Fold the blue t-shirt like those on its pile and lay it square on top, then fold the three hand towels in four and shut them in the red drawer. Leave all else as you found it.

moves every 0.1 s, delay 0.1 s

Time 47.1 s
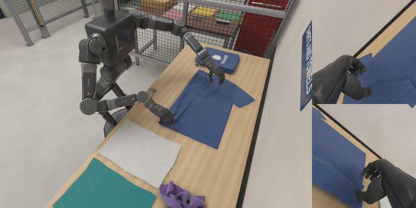C546 R516730436531593483582464455041t515519624i521575625m504575625r487576621l473578609e404693435 L606718517519597483428525564042t515482624i521424625m504425625r487424622l472422609e538654604

R499491499501500503500 L487501528505496507500
R499491500501500503500 L486501528505496507500
R500490500502500503500 L485502529505496507500
R500490500502500503500 L484502530505495507500
R499491500502500503500 L484502530506496507500
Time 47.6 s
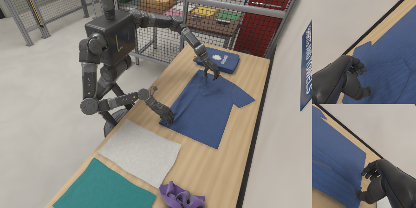C546 R516726437526595486583470454041t515519624i521575625m504575625r487576621l473578609e406691432 L599719532508599492421511560042t515482624i521424625m504425625r487424622l472422609e536651615

R500491499502500503500 L484503530506496508500
R500491499502500504500 L483503530506496508500
R500490499503500505500 L482504531506496509500
R500491500504500507500 L482505531505496509500
R500491500503500507500 L483506529505496509500
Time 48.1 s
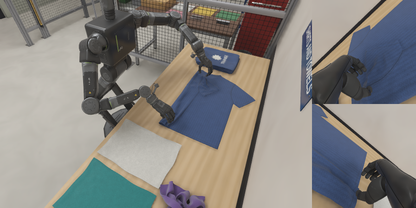C546 R516721436520598490585478453041t515519624i521575625m504575625r487576621l473578609e410689430 L590721549494600503416494554042t515482624i521424625m504425625r487424622l472422609e532648625

R500491500503500506500 L483508526506497509500e495494511
R500493499504500506500 L486509520505497508500
R500493498504500507500 L490511514504498507500
R501493499504500507500 L492516510504499505500
R501494500504500507500 L494520506503500504500
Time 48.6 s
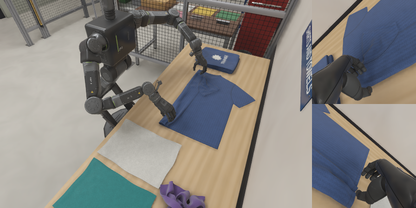C546 R516718436507600496587492452041t515519624i521575625m504575625r487576621l473578609e416686428 L582726562479597511415477548042t515482624i521424625m504425625r487424622l472422609e530647630

L496514503
hold
R498499499500500500500
hold
hold
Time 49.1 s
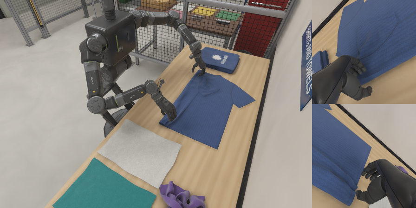C546 R516716436501600500587499452041t515519624i521575625m504575625r487576621l473578609e419685427 L580732563476596513416472547042t515482624i521424625m504425625r487424622l472422609e530649629

hold
L500499499
L500498499
hold
hold
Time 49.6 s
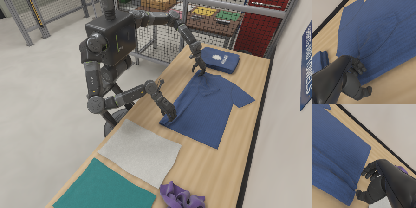C546 R516716436501600500587499452041t515519624i521575625m504575625r487576621l473578609e419685427 L580732563476596513416472547042t515482624i521424625m504425625r487424622l472422609e530649628

L499499500
hold
L497499501
L494499502
L492499504
L491498505500499500500
L490498505
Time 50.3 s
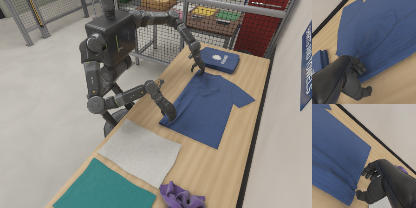C546 R516716436501600500587499452041t515519624i521575625m504575625r487576621l473578609e419685427 L578732564476596513416472547042t515482624i521424625m504425625r487424622l472422609e529649630

L490499506
L489499505
L489498505
L489499506
L490499505
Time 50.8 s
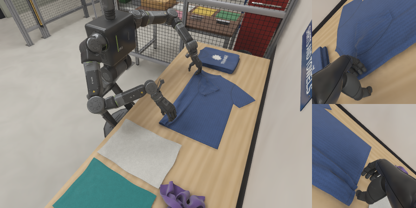C546 R516716436501600500587499452041t515519624i521575625m504575625r487576621l473578609e419685427 L573732567476596513416472546042t515482624i521424625m504425625r487424622l472422609e527648634

L491499505
R499499500 L491499504
L493499503
hold
hold
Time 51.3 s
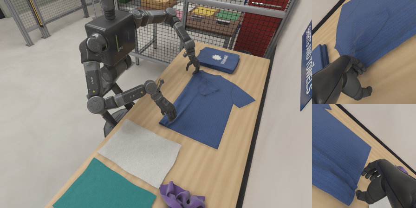C546 R516716436501600500587499452041t515519624i521575625m504575625r487576621l473578609e419685427 L569732569476596513416472546042t515482624i521424625m504425625r487424622l472422609e525647637

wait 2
R501498498t500505500i500495500m500495500r500495500l500495500 L499484499499500497500t500495500i500505500m500505500r500506500l500505500
R503498495500500501500 L499471498498500494500i500509500
R503498493i500495500m500495500r500495500l500495500e504494496 L499469496497501493500t500495500i500504500r500506500
R503498493t500504500i500495500m500495500r500495500l500495500e503495496 L500475492496502493500t500496500i500504500m500505500r500505500l500505500
R502498492t500504500i500496500r500496500 L503482486496504494500t500496500i500503500
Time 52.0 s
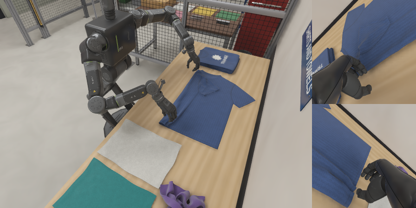C546 R517716435500600500588500452032t515523624i521571625m504570625r487571621l473573609e421684427 L569723568482598510414479548032t515478624i521431625m504429625r487430622l472427609e522644641

R503499491t500501500i500499500m500499500 L505488479497507496500t500500499i500499500m500499500e507498492
R503499489t501511498i500495499m500497499 L509490470497508496500t501489497i500505499m500502499e513499484
R502499489t500502500i500499500m500499500 L512491463497508495500t500498500i500501500m500501500
R501500489t501508498i500496499m500497499 L514493457497508495500t501491498i500504499m500503499
R501499488t500496501i500501501m500501501 L516494454496509496500t502479493i500511497m500507498
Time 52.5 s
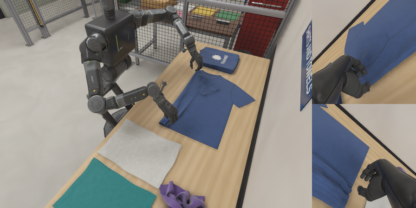C546 R519716430500600500587500452019t515531624i521565625m504566625r487567621l473569609e421682426 L574717556492600506419490558020t515469623i521435625m504433625r487433622l472431609e526644636

R501499488 L516495455496509495500t500503501i500499501m500500501
R501499489 L516496457497509495500t500497500i500502500m500501500
R501499489i500501500 L515498460498510497500t498515504i500493502m500497501
R502499489 L515498463499511499500t499508502
R502499489 L514499465499511499500m500498501e512501466
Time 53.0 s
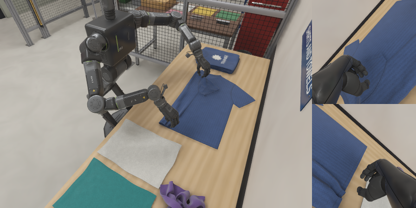C546 R520716424500600500588500452023t515528624i521566626m504566626r487567621l473569609e421681425 L583715532499600501430499572013t516465623i521438624m504435624r487433622l472431609e535648619

R502500490 L514499466499511499500
R502500490 L514500469500511499500
R502500491 L513500470500510500500
R502500491 L512501472500509500500
R501500492 L511501476499508499500
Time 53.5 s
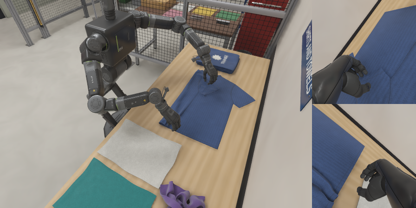C546 R522716418500600500587500452024t515527624i521566626m504566626r487567621l473569609e422680424 L591716514500600501446499584023t515472624i521434625m504433625r487433622l472431609e540649600

L507500486499506499500
hold
L499499501
hold
hold
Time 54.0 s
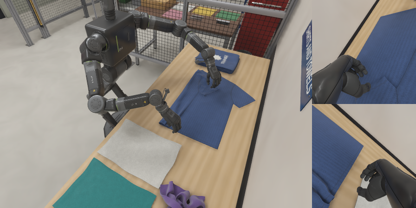C546 R522717416500600500587500452024t515527624i521566626m504566626r487567621l473569609e422680424 L595716507500600500453500588023t515472624i521434625m504433625r487433622l472431609e540652591

R500499500
L499499501
hold
hold
hold
L499499501 B503501500
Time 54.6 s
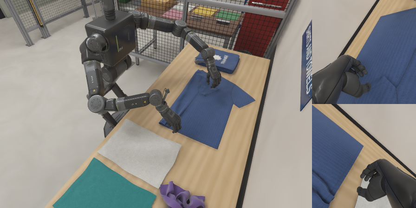C546 R522717416500600500587500452024t515527624i521566626m504566626r487567621l473569609e423679424 L595717507500600500453500588023t515472624i521434625m504433625r487433622l472431609e540652591

B510503500
B521505500
B532508500
B541511500
B548513500
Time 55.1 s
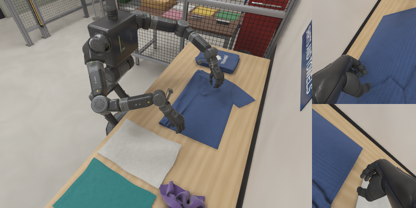C546 R529716414500600500587500452024t515527624i521566626m504566626r487567621l473569609e431680422 L601716506501600500453500588023t515472624i521434625m504433625r487433622l472431609e549652589

B554514500
B556514500
B556515499
B553514499
B548513500
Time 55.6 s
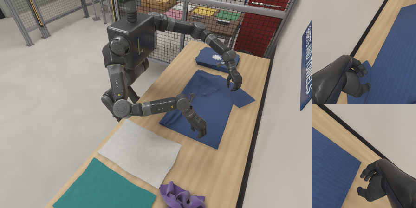C546 R559717406500600500587500451024t515527624i521566626m504566626r487567621l473569609e459680415 L631717498500600500453500588023t515472624i521434625m504433625r487433622l472431609e577652582

B541511500
B532508500
B522505500
B511503500
hold
